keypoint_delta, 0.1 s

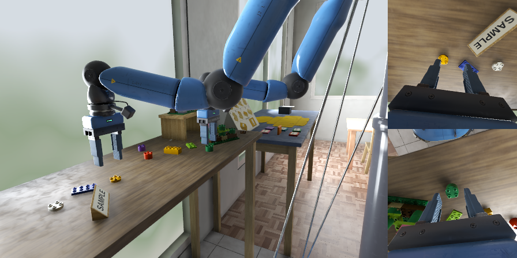R 51 240 907, -1 100 0, -57 0 -82, 50. L -245 207 620, 0 100 0, -58 0 -81, 50. Base. Camera 1198, -1 21 98, 100 4 0

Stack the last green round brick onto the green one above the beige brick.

R500500500 L466505459503501498499501501 B500500500
